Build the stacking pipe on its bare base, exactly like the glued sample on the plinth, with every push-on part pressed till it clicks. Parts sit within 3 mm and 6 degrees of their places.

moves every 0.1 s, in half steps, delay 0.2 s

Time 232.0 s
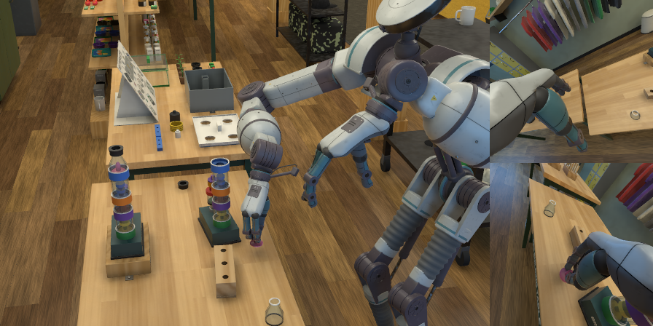C527 R502766647500600500455500411001t521546653i534572654m509562654e504711784 L543660525500600500590500544119t522514652i530370654m506370654e666663526

R491394505500506500500e478452498
R491394507500506498500e480452497
R488396512500508498500e482452499
R483396513502510500500e482452499
R479398517502512500500e484452499
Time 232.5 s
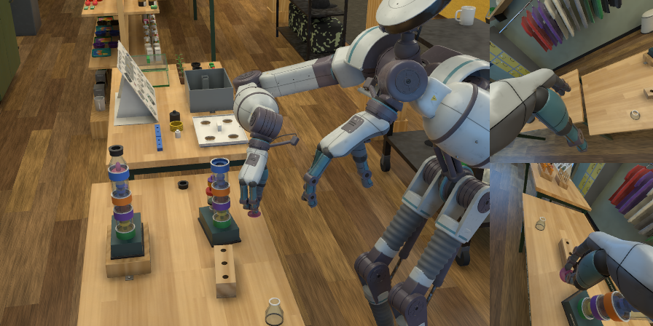C527 R500743648500600499452499412001t521546653i534572654m509562654e499699784 L544660525500600500590500544119t522514652i530370654m506370654e666663526

R476400520500516500500e487450502
R471404527500520498500e490452508
R462408530500524500500e491450505
R455416537502528500500
R450426542502532500500t501506499i499495499m500500501
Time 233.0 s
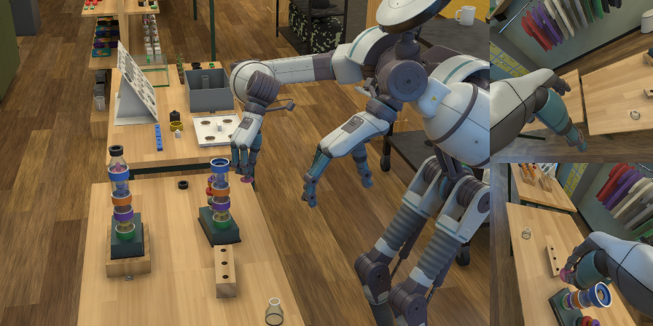C527 R494713653500600499440500420001t521546653i534572654m509562654e495686785 L543661524500600500590500544119t522514652i530370654m506370654e666663526

R448438544500532500500
R450452542500532500500
R457468539502528500500
R462486532502524500500
R472508521502518500500
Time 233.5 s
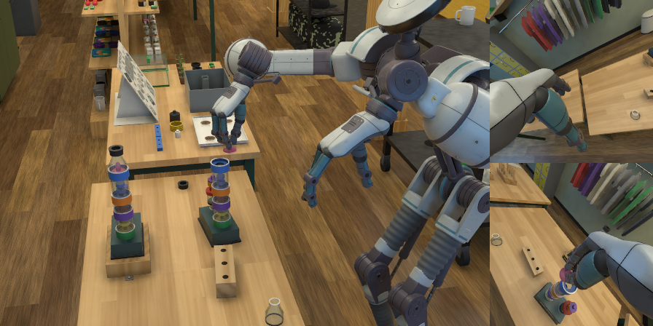C527 R481694664500600499420500439001t521546653i534572655m509563655e495676789 L544660525500600500590500544119t522514652i530370654m506370654e666663526

R483524515500512500500
R493526507
R497518504502502502500
R500508500
hold
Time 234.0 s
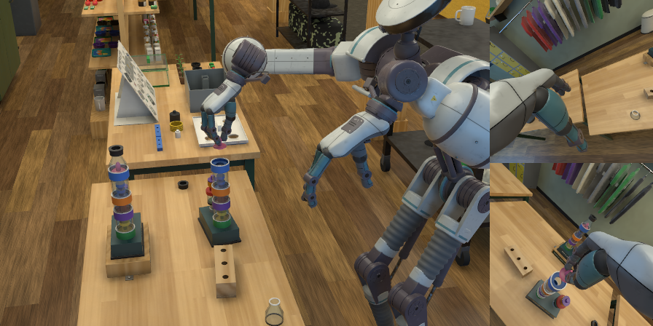C527 R475696669501600500413500452001t521546653i534572655m509563655e497677792 L543661525500600500590500544119t522514652i530370654m506370654e666663526

hold
hold
hold
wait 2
R498510500e503498507
R498522500
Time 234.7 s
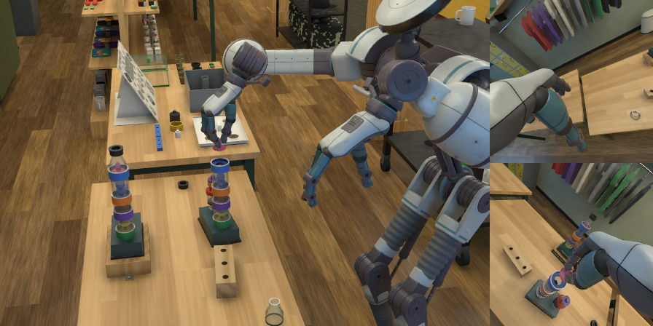C527 R475697670500600500412500452001t521546653i534572655m509563655e496677792 L543660525500600500590500544119t522514652i530370654m506370654e666663526

R500530502
R500538502
R500536500
R500532500
R500524500
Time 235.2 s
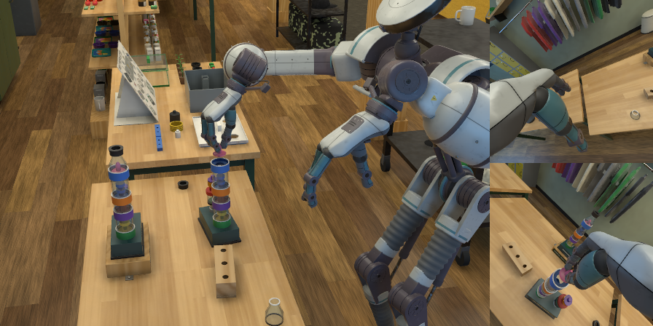C527 R475703670500600500412500452001t521546653i534572655m509563655e498679793 L544661525500600500590500544119t522514652i530370654m506370654e666663526

R500520500
R500514500
R500512500
R500510500
R500510500
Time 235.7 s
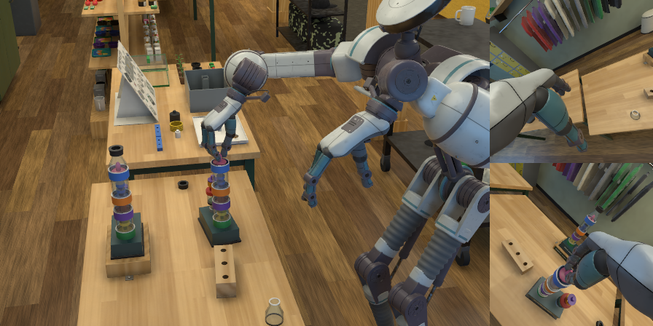C527 R475709670500600500412500452001t521546653i534572655m509563655e499682794 L544660525500600500590500544119t522514652i530370654m506370654e666663526

R500506500
hold
hold
Rt501503499i499497499
Rt500500499i500499500
R500498500t500499500i500501500m500501500
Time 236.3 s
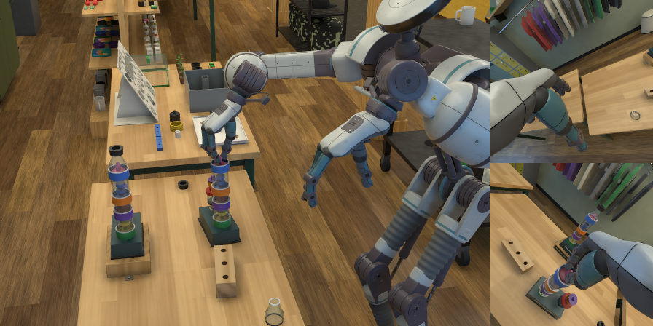C527 R475711670500600500412500452001t521546653i534572655m509563655e499683795 L544660525500600500590500544119t522514652i530370654m506370654e666663526

Ri500501500
Rt500499500i500501500m500502500
Ri500501500m500503500
Rt500495500i500505499m500507500
Rt500493500i499508499m500515500
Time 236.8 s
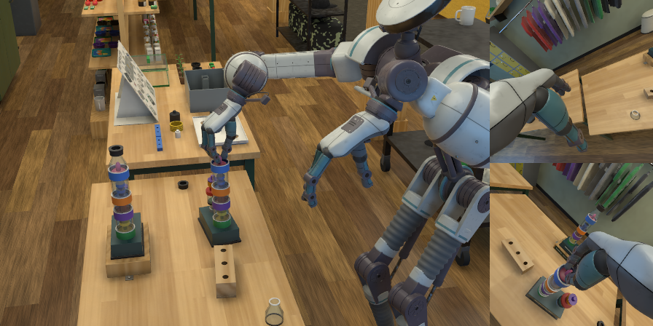C527 R475711670500600500412500452003t521545653i534574655m509563655e499683795 L543660525500600500590500544119t522514652i530370654m506370654e666663526

R500496500t500495500m500515500
R500490500t500498500i500502500m500508500
R500482500i500497500m500501500
R500478500i500496500
R500480500e496486499
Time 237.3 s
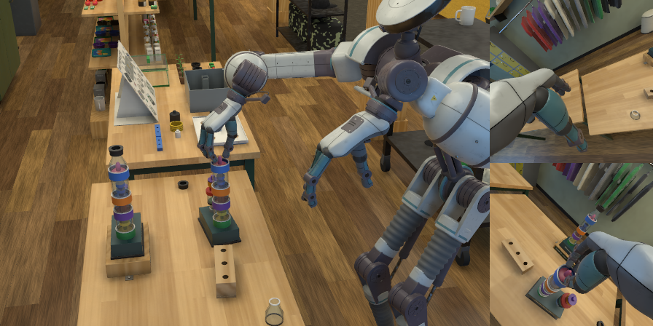C527 R475710670500600500412500452021t521539653i533581654m509579654e499682794 L543660525500600500590500544119t522514652i530370654m506370654e666663526

R500484500
R500490500
hold
hold
R500494498t500498500i500502500m500502500
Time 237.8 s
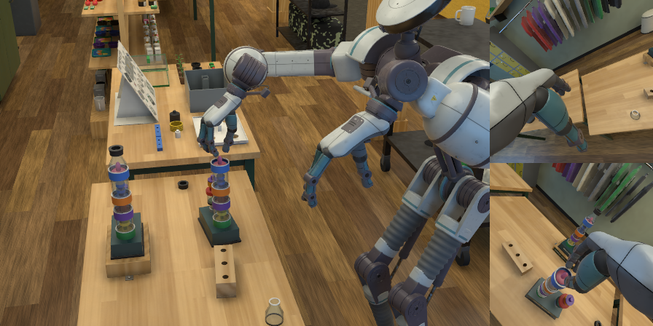C527 R475706670500600500412500452019t521539653i533577654m509577654e498680794 L544661525500600500590500544119t522514652i530370654m506370654e666663526

R501486492t500494500i500506500m500506500
R508484479500502500500t500491500i500509500m500509500
R515490462500506500500t500489500i500510500m500511500
R520502443500508500500t500490500i500510500m500510500
R525514427500508500500e470512416
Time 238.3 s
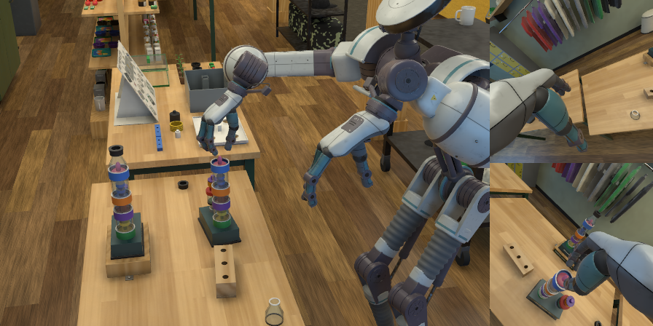C527 R475703668500600500412500452029t521534653i533583654m509583654e497679791 L543660525500600500590500544119t522514652i530370654m506370654e666663526

R529528414502510500500e468516403
R532536408502512502500e472522392
R535538405500512502500e479526389
R537536405500512500500e485526390
R535538405500512500500e489522388
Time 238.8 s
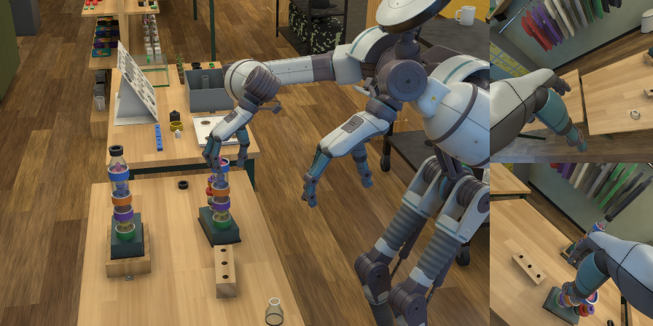C527 R483709646500600501408500461048t521524653i533593654m509592654e489683768 L543660525500600500590500544119t522514652i530370654m506370654e666663526

R535538405500510502500
R535538407500510502500
R535538407498512500500
R535538407498512500500e515522393
R535538407500512502500e518514396
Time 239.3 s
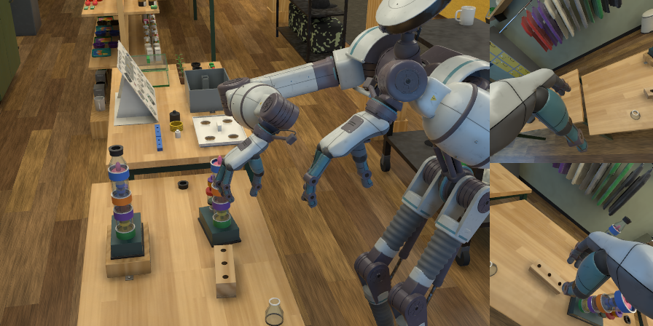C527 R492719620500600501404500472048t521524653i533593654m509593654e487690738 L543660524500600500590500544119t522514652i530370654m506370654e666663526

R535536405500510502500e522512396
R537540407500510502500e528514399
R534544409498510502500e521484404
R532544408498512502500e516454407
R532548412498512500500e526472411
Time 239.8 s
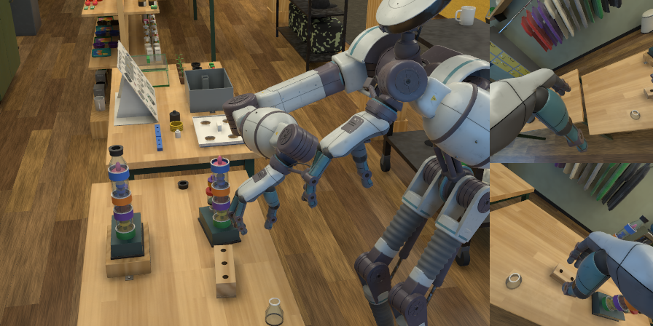C527 R501730595500600501402500482048t521524653i533593654m509593654e493695710 L544660524500600500590500544119t522514652i530370654m506370654e666663526

R531554416498510500500e539506415
R528564424498508500500e546528425
R524568431498508502500e546532433
R520568445498506502500e542532448
R515566460498504500500e533532463
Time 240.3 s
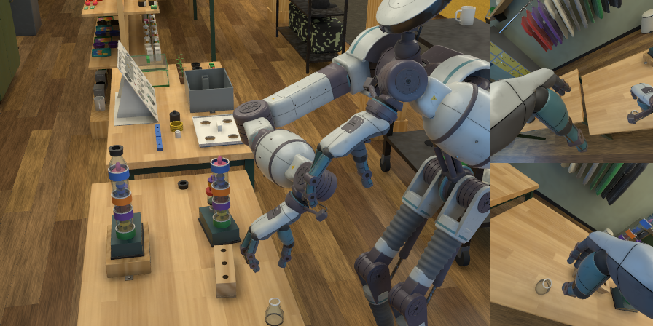C527 R509745573500600501400500492048t521524653i533593654m509593654e501692686 L544660524500600500590500544119t522514652i530370654m506370654e666663526

R508558477498504500500e524528480
R504548490
R501532496
R500522498
R500508500
